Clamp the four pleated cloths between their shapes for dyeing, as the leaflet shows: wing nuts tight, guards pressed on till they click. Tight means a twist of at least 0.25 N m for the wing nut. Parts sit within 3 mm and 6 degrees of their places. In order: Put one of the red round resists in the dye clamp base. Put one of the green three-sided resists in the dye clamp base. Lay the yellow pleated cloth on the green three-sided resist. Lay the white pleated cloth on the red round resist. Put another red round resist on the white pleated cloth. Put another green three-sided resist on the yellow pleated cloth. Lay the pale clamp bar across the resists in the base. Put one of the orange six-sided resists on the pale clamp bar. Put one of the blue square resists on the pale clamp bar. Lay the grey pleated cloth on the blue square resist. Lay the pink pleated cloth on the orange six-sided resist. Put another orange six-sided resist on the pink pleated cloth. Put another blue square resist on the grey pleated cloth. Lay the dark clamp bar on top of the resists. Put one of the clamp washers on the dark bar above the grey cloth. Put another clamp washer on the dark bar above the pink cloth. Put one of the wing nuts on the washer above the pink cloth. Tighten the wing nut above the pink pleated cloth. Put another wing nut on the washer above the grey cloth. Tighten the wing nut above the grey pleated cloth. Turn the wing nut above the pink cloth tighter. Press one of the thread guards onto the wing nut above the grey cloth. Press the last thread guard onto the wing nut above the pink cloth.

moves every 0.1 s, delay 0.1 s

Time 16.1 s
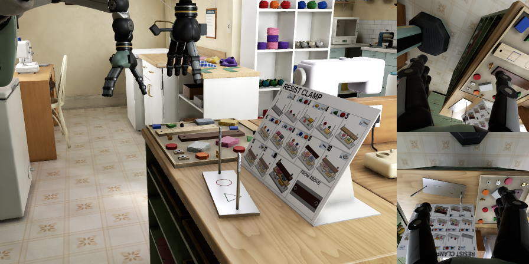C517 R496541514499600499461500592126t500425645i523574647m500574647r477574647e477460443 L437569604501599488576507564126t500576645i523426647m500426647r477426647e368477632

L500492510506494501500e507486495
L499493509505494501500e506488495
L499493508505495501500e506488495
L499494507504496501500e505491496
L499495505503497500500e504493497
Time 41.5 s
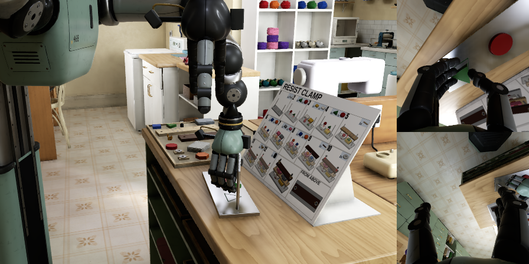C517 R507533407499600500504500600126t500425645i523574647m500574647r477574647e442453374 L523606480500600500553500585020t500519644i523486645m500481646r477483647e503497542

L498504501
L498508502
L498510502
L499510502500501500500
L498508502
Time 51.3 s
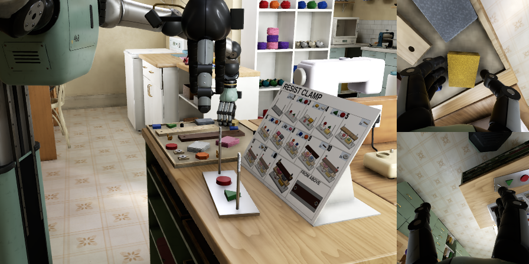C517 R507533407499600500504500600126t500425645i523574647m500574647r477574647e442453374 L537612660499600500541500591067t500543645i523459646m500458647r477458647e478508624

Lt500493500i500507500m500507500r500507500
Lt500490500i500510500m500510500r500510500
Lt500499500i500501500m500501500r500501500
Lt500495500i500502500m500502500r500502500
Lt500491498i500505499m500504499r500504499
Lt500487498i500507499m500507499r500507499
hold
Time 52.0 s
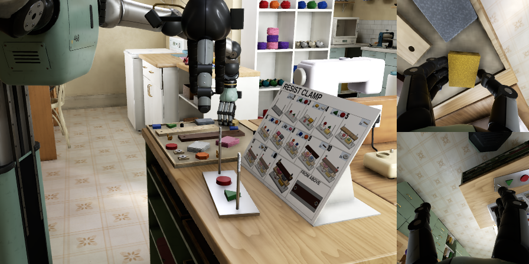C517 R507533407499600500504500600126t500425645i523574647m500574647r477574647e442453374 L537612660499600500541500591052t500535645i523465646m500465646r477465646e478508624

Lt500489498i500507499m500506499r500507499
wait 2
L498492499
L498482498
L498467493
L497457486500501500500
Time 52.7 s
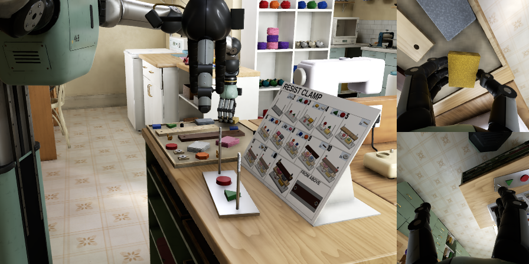C517 R507533407499600500504500600126t500425645i523574647m500574647r477574647e442453374 L537605659499600500541500591052t500535645i523466646m500465646r477465646e475503627

L497455471499504500500
L496461456499507500500
L496470444500509500500
L496479439500510501500e493485504
L496485438500510501500
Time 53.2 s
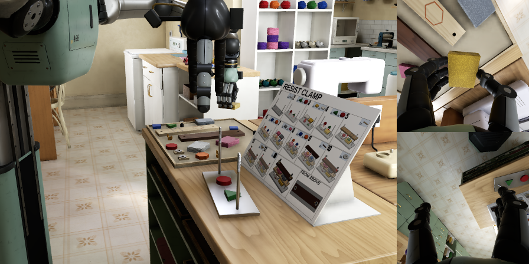C517 R507533407499600500505500600126t500425645i523574647m500574647r477574647e442454375 L535586632500600500554500584052t500535645i523466646m500465646r477465646e466491635

L496486440500509501500
L495486439499510500500e508491494
L496486439499510500500e514487489
L495486439499510501500e518486485
L495486438500510501500e520484482
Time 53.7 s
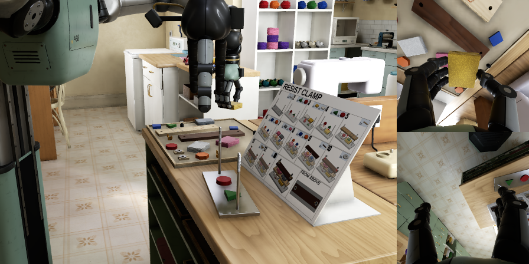C517 R507533407499600500504500600126t500425645i523574647m500574647r477574647e442453374 L533580602499600500567500574052t500535645i523466646m500465646r477465646e470485631

L496486439500510500500e522482478
L496486438499510500500e524484475
L496487440499509500500e524489474
L495488438499510500500e526483467
L495489439500510500500e526482463
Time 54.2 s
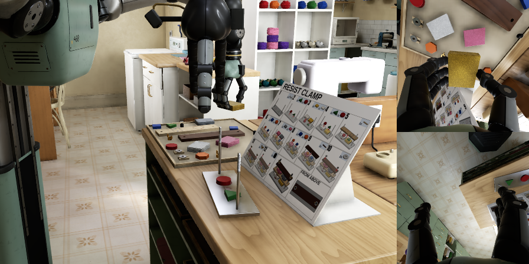C517 R507533407499600500504500600126t500425645i523574647m500574647r477574647e442453374 L531572566500600501581500559052t500535645i523466646m500465646r477465646e482476618

L496489439500510500500e525487461
L496490437499510500500e525492458
L496491439499510500500e523494457
L495492439499510500500e521495454
L495494438499510500500e520498450
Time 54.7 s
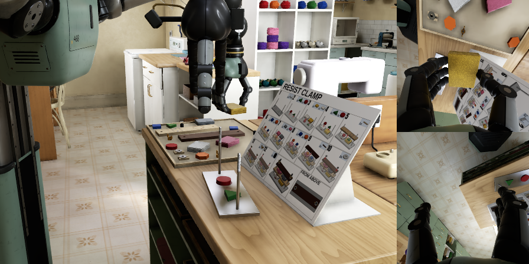C517 R507534407499600500504500600126t500425645i523574647m500574647r477574647e442453374 L529568536500600501590500544052t500535645i523466646m500465646r477465646e494471595

L496495438499510500500e517498448
L496496439500510500500
L495497439500510500500
L495498440499510500500
L495500439499510500500
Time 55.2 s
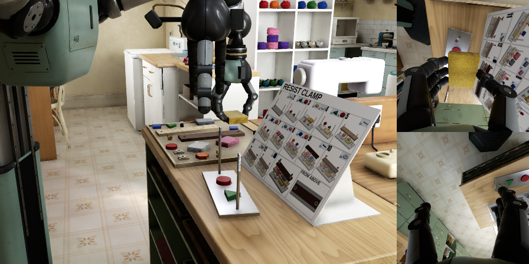C517 R507534407499600500504500600126t500425645i523574647m500574647r477574647e442453374 L527567502499600501596501527052t500535645i523466646m500465646r477465646e501470566

L496503441499510500500
L496519454499508499500
L497537468499505499500e500522461
L499550486500502500500e502530475
L499556497e505541488
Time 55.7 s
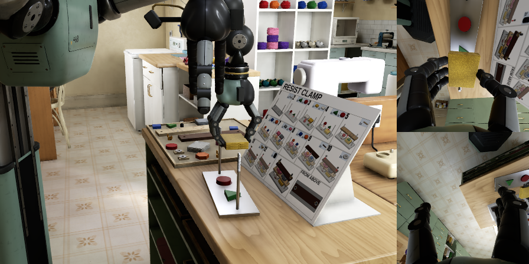C517 R507533406499600500504500600126t500425645i523574647m500574647r477574647e442453375 L526581479499600501599501515052t500535645i523466646m500465646r477465646e501480543

L499551502499500499500
L499541503
L498527502
L498516501
L499506501
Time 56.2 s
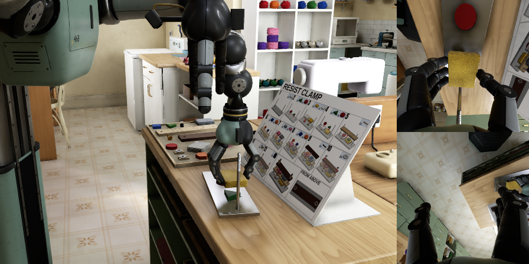C517 R507533407499600500504500600126t500425645i523574647m500574647r477574647e442453374 L526601479499600500599501515052t500535645i523466646m500465646r477465646e502494541

hold
hold
hold
hold
L499499502
L499499503
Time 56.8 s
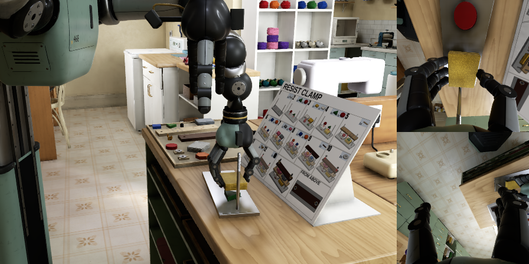C517 R507533407499600500504500600126t500425645i523574647m500574647r477574647e442453375 L526602479499600500599500515052t500535645i523466646m500465646r477465646e502494541

hold
hold
hold
L497505501
L497510501
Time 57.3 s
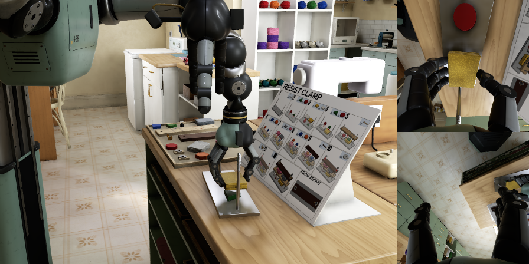C517 R507533407499600500504500600126t500425645i523574647m500574647r477574647e442453374 L526602480500600500599500515052t500535645i523466646m500465646r477465646e502495541

L497512501
L498511501500499500500
L498509501
L499505501
L499501502
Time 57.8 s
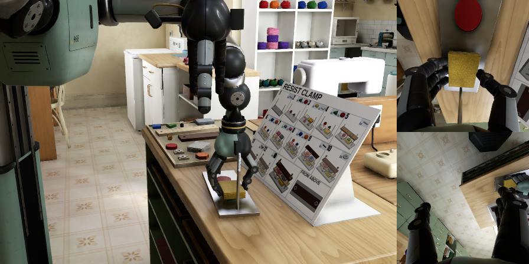C517 R507533407499600500504500600126t500425645i523574647m500574647r477574647e442453374 L525608479499600500599501515052t500535645i523466646m500465646r477465646e502499540

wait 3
Lt500495499i500503500m500503500r500503500
Lt500501500i500501500m500501500r500501500
Li500499500m500499500r500499500
Lm500499500
Lt500501500i500498500m500498500r500498500
Lm500498500
Lt500505500i500495500m500495500r500495500
Lt500507500i500494500m500495500r500495500
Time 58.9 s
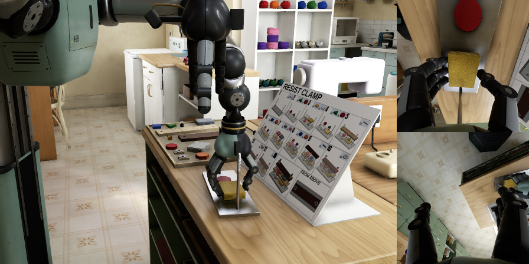C517 R507533407499600500504500600126t500425645i523574647m500574647r477574647e442453375 L525608480499600500599501515056t500537645i523464646m500463646r477463646e502499540

Lt500506500i500496500
Li500498500
hold
hold
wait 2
L499492501t500502500i500498500m500498500r500498500
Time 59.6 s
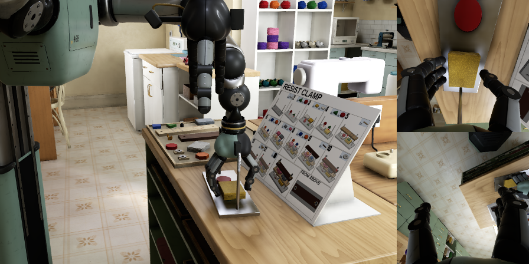C517 R507533407499600500504500600126t500425645i523574647m500574647r477574647e442453375 L525608480499600500599501515067t500543645i523459646m500459646r477459646e502499540

L499482501
L499467501
L498454501
L498444501e498463505
L498441502
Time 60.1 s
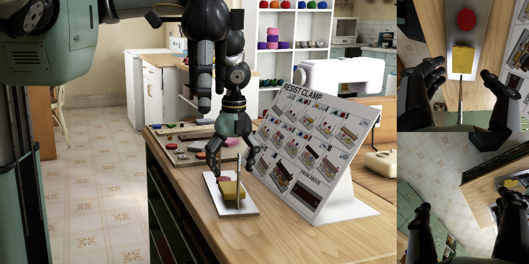C517 R507533407499600500504500600126t500425645i523574647m500574647r477574647e442453374 L525589480500600500599500516070t500545645i523458646m500457646r477457646e502486544

L497441508501502500500
L495447518502503501500e493460514
L491466537503506501500e494465525
L487486554504509501500e496476538
L484501562505511501500
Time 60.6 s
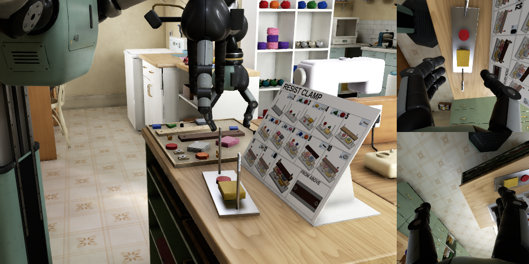C517 R507534406499600500505500600126t500425645i523574647m500574647r477574647e442453375 L522567494500600504600500507070t500545645i523458646m500457646r477457646e500467557

L485506561505511501500
L485511561505511500500
L485513559505511500500
L484516558505510500500e494500535
L484519558505510500500e493501533
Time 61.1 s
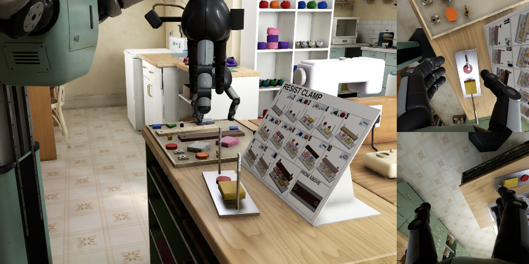C517 R507533407499600500505500600126t500425645i523574647m500574647r477574647e442453374 L514574530502599514599501484070t500545645i523458646m500457646r477457646e497465580

L485520557505510499500e493507532
L485521557505510499500e492514537
L485522557505510499500
L485524557505510499500
L486525553504510498500
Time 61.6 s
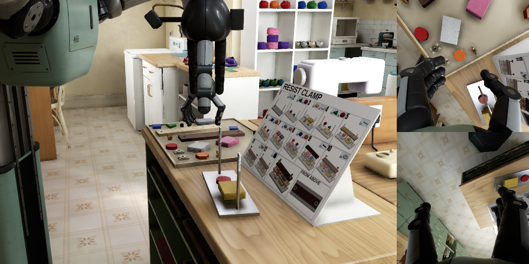C517 R507533407499600500504500600126t500425645i523574647m500574647r477574647e442453374 L507585558506598521595501468070t500545645i523458646m500457646r477457646e492471601

L487527549504509498500
L489529537503507499500e490528527
L492530525502504499500e493534522
L497524513501502499500e498527510
L499515504
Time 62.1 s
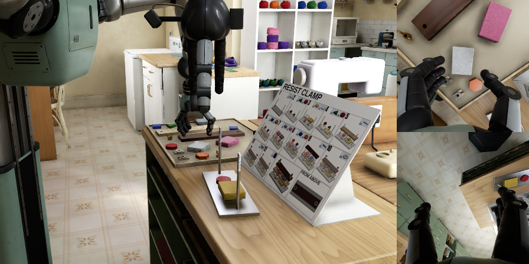C517 R507533407499600500505500600126t500425645i523574647m500574647r477574647e442453374 L503601575511596524590501457070t500545645i523457646m500457646r477457646e487485614

L499507499
hold
hold
hold
L499499501
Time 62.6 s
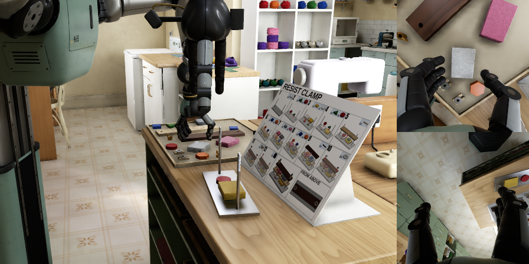C517 R507533407499600500504500600126t500425645i523574647m500574647r477574647e442453374 L503602575511596524590501457070t500545645i523457646m500457646r477457646e487486614

hold
L499503500
L499508500e502511499
L499513501501500500500e502518500
L499517502e502521500
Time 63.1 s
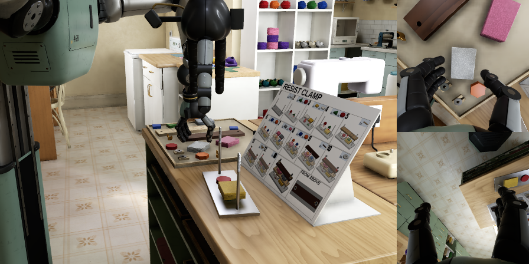C517 R507533407499600500504500600126t500425645i523574647m500574647r477574647e442453374 L503606575511596525590501457070t500545645i523457646m500457646r477457646e488490614

L499516501
L500510501
L499505500
hold
hold
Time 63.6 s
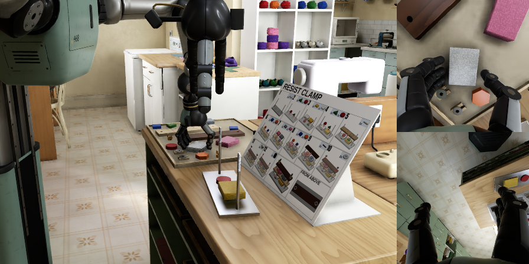C517 R507533407499600500504500600126t500425645i523574647m500574647r477574647e442453374 L503611575511596525590501457070t500545645i523457646m500457646r477457646e488495614

hold
hold
hold
L500500500
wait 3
Lt500496500i500504500m500504500r500504500
Lt500493500i500507500m500507500r500507500
L499499500t500489500i500511500m500510500r500511500
Lt500498500i500501500m500501500r500501500
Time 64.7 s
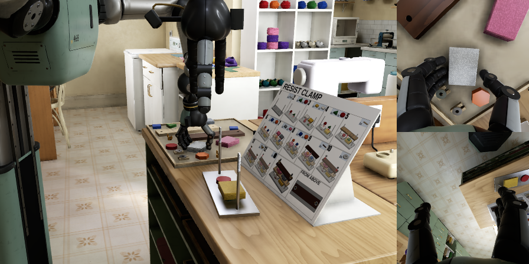C517 R507533407499600500504500600126t500425645i523574647m500574647r477574647e442453374 L503611575511596525590501457059t500540645i523463646m500463646r477462646e488495613

Lt500495500i500502500m500502500r500502500
Lt500491499i500504500m500505500r500504500
Lt500499500i500501500m500501500r500502500
Li500504500r500504500
Lt500497500i500501500m500502500r500501500
Lt500492499i500503500m500504500r500503500
L499500500t500487497i500504499m500506499r500504499
Li500505499r500505499
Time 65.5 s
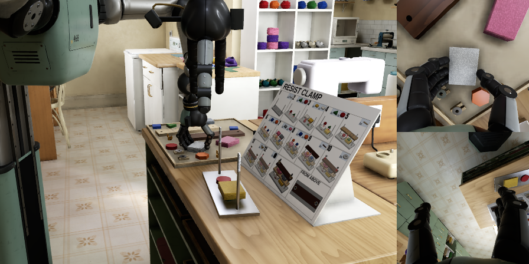C517 R507533407499600500504500600126t500425645i523574647m500574647r477574647e442453374 L503611575511596525590501457052t500535645i523467646m500465647r477465647e488495613

Lt500488498i500506499m500507499r500506499
L499496501
L499489501
L499477498500499500500i500504500
L500463494500498500500
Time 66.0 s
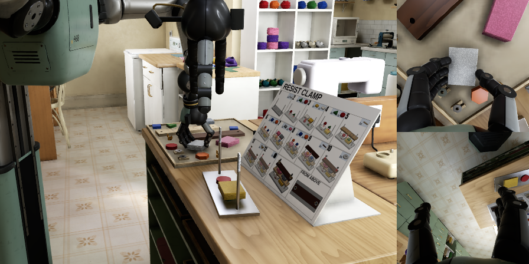C517 R507533407499600500504500600126t500425645i523574647m500574647r477574647e442453374 L503604574511596525591501458052t500534645i523470646m500464647r477465646e488492614

L503453486500497500500
L506450474500494500500e509463479
L509453464500492501500e515457463
L511459457500490501500e516455451
L513465452500489500500e514456442
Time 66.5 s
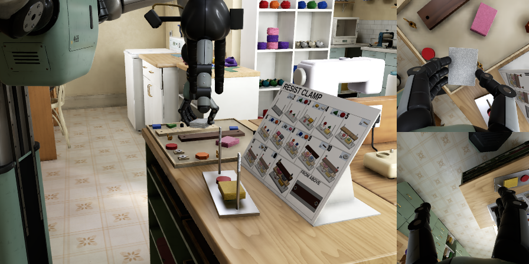C517 R507533407499600500505500600126t500425645i523574647m500574647r477574647e442453375 L508580557507596526596501471051t500533645i523470646m500464647r477465646e492472601

L514469450500489500500e510463443
L513473449500488501500
L514476446500487500500e506483445
L514483445500487500500e505488442
L515489444500488500500e505498443
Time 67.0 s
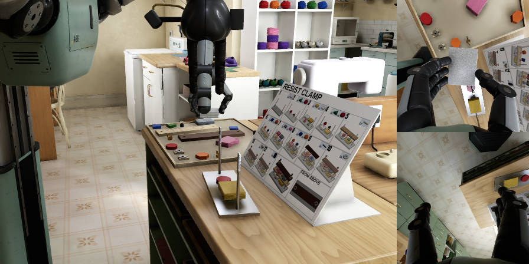C517 R507533407499600500504500600126t500425645i523574647m500574647r477574647e442453375 L515568531501596528600501492051t500533645i523470646m500464647r477465646e496458570

L515494443499487500500e501500441
L516498442499487500500e498505439
L513509450499489499500
L508529463499492499500
L505546480500495499500
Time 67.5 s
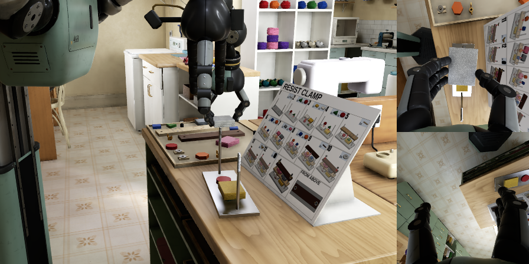C517 R507534406499600500505500600126t500425645i523574647m500574647r477574647e442453375 L522573502495596527599501513051t500533645i523470646m500464647r477465646e497465542

L502554494
L499553500499500500500
L498546502
L499533501
L499521501e503522499
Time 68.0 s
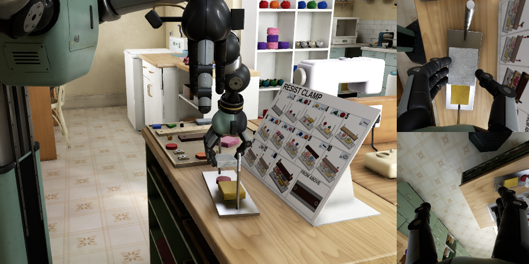C517 R507533407499600500504500600126t500425645i523574647m500574647r477574647e442453375 L523598500495596527599502514051t500533645i523470646m500464647r477465646e500484536

L499510501
L499503502
hold
hold
hold
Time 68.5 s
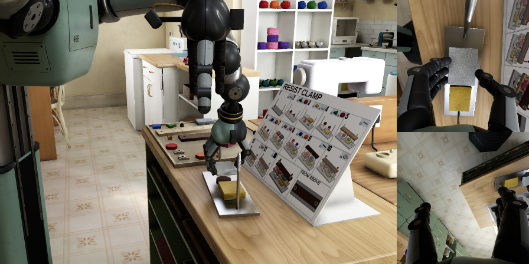C517 R507533407499600500504500600126t500425645i523574647m500574647r477574647e442453375 L523601500495596526599501514051t500533645i523470646m500464647r477465646e501487536

L499504501
L499510502
L499512502500501500500
L499511502e501513499
L499508502e502513501
L499505502e501512501
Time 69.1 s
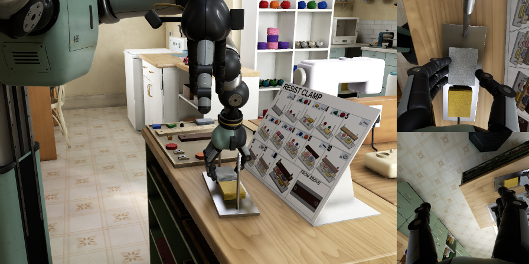C517 R507534407499600500504500600126t500425645i523574647m500574647r477574647e442453375 L522606500495596527599501514051t500533645i523470646m500464647r477465646e501493536

hold
hold
hold
L499499501
Lt500490498i500501500m500509498r500507499
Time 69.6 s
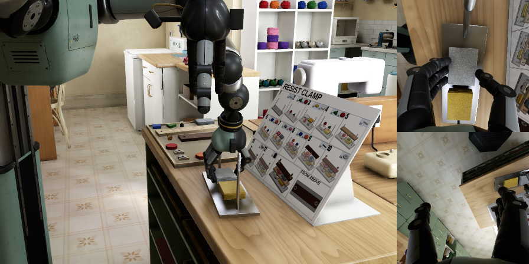C517 R507534407499600500504500600126t500425645i523574647m500574647r477574647e442453374 L523607500495596527599501514051t500533645i523470646m500464647r477465646e501494536

hold
hold
L499500501500500500500t500491498m500507498r500506499
Lt500496500m500503500r500503500
Lt500501500i500499500m500499500r500499500
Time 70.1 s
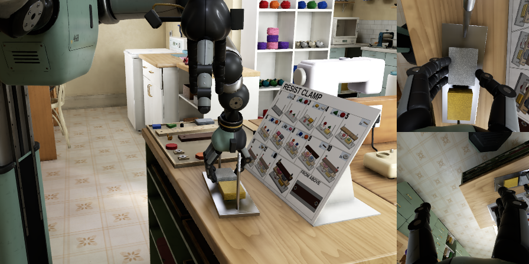C517 R507533407499600500504500600126t500425645i523574647m500574647r477574647e442453374 L523607500495596527599502514052t500534645i523469646m500464647r477465646e501494536

hold
Lt500501500m500499500r500499500
Lt500501500i500498500m500499500r500499500
Lt500502500i500496500m500498500r500498500
Lt500508500i500490501m500495500r500494500
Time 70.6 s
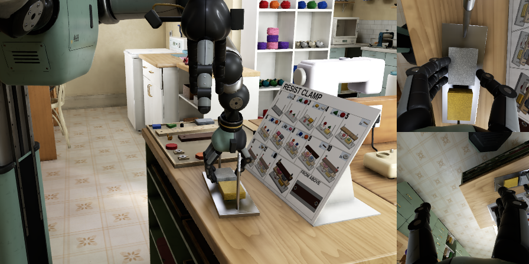C517 R507533407499600500504500600126t500425645i523574647m500574647r477574647e442453374 L523607500495596527599502513056t500536645i523467645m500462647r477462647e501494536

Lt500508500i500487501m500494500r500494500
Li500492501m500496500r500496500
Li500497500m500499500r500499500
Lm500501500
hold
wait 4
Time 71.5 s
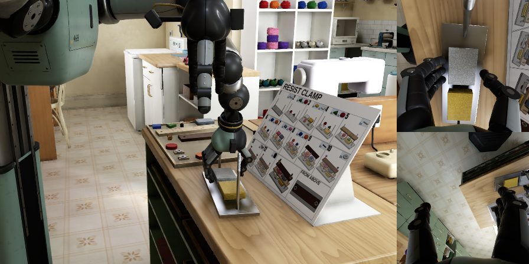C517 R507533407499600500504500600126t500425645i523574647m500574647r477574647e442453374 L523607500495596527599502514067t500543645i523458646m500458647r477458647e501494536

L499499502
hold
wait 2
L498493501t500497500i500503500m500503500r500503500
L498484501t500495500i500505500m500505500r500505500
L499469501499500499500r500505500
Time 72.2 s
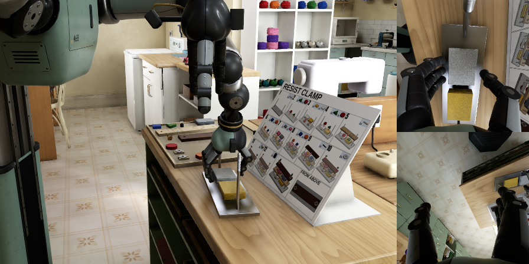C517 R507534407499600500504500600126t500425645i523574647m500574647r477574647e442453374 L522605500495596527599501513066t500542645i523459646m500459647r477459647e501491537

L498456501t500499500i500501500m500501500r500501500
L498445502500500500500t500495500i500503500m500503500r500502500e496461506
L498440503500501501500t500499500i500500501m500501500r500501500e491452503
L499444512500506500500t500495500i500502500m500503500r500503500e491454513
L499456524499514500500t500499500i500501500m500501500r500502500e493462526
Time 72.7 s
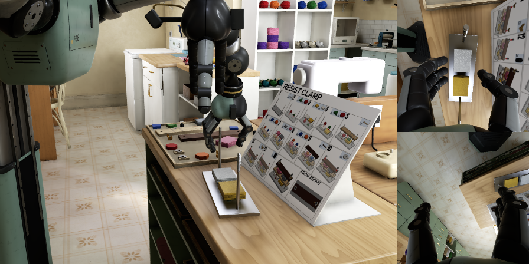C517 R507533407499600500504500600126t500425645i523574647m500574647r477574647e442453374 L523579501496597526599501511057t500538645i523463647m500463647r477463647e499469544

L501480541497524501500t500500501r500501500e497473543
L502504554495533501500t500501500e501489558
L501516560495537502500e500499564
L499518560495538502500e495500564
L495517558495538503500e491508569
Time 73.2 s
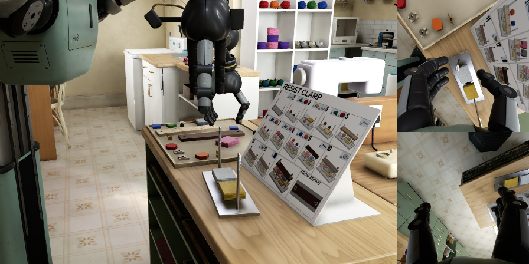C517 R507534407499600500504500600126t500425645i523574647m500574647r477574647e442453374 L524575526507598518591502458056t500537645i523464647m500464647r477464647e497462575

L491516555496537503500e488521573
L485517556497538504500e482533577
L481517555497538505500e474540577
L476518555498538505500e468536567
L473519553499538505500e464529556
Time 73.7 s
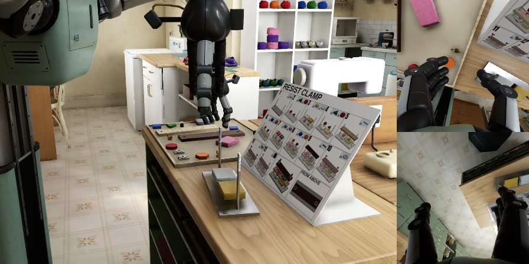C517 R507533407499600500505500600126t500425645i523574647m500574647r477574647e442453374 L516586558506600504535502407056t500537645i523464647m500464647r477464647e485478614

L472522548499537505500e463526547
L474525543500533504500e466530537
L480528531500524503500
L487530519500515502500e489521511
L495523508501508501500e500517501
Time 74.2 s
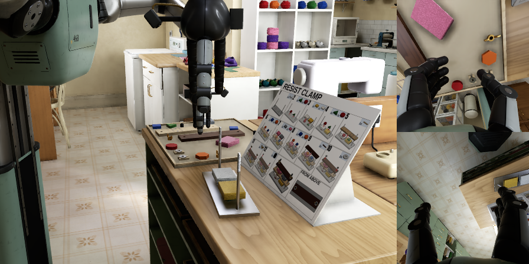C517 R507533407499600500504500600126t500425645i523574647m500574647r477574647e442453374 L505599577501600501486501401056t500537645i523464647m500464647r477464647e470492632

L498515503e503513498
L499507499
hold
L499499500
hold
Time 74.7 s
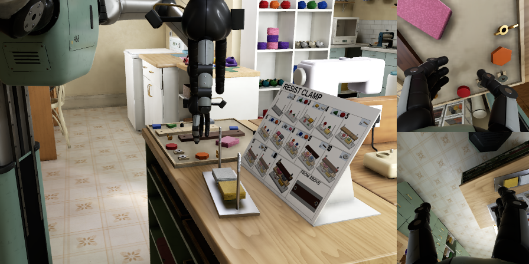C517 R507533407499600500504500600126t500425645i523574647m500574647r477574647e442453374 L504604579500600502482502402056t500537645i523464647m500464647r477464647e470495632

hold
hold
L500499499
hold
hold
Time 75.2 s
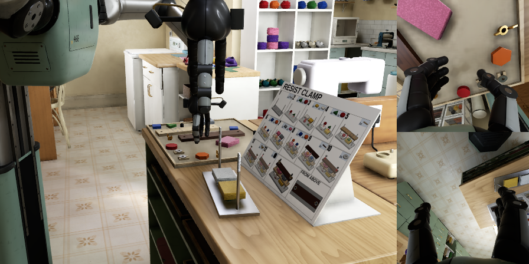C517 R507533407499600500504500600126t500425645i523574647m500574647r477574647e442453374 L504604578500600502482502402056t500537645i523464647m500464647r477464647e471495632

hold
B499497505
B495488519
L499499499 B491477537
B488469551
B488466556
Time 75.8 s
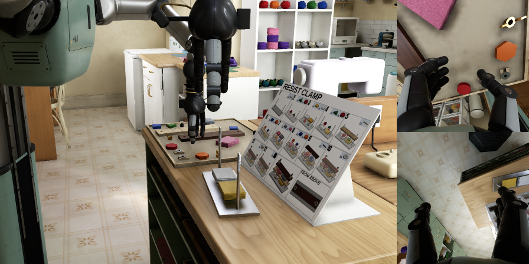C517 R513533411499600500494500600126t500425645i523574647m500574647r477574647e451453371 L493605581500600502492502400056t500537645i523464647m500464647r477464647e454495630

B489469550
B491477537
B495489519
hold
hold
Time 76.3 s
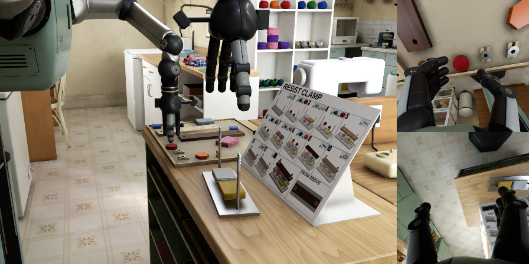C517 R519534412499600500483500599126t500425645i523574647m500574647r477574647e462453368 L479604579500600502503502400056t500537645i523464647m500464647r477464647e436495625

hold
hold
hold
hold
hold
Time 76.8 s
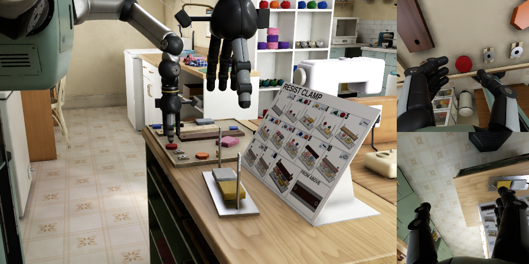C517 R518533414499600500483500599126t500425645i523574647m500574647r477574647e462453368 L479604580500600502503502400056t500537645i523464647m500464647r477464647e436495625

hold
hold
L499505501
L499511501
L499515500
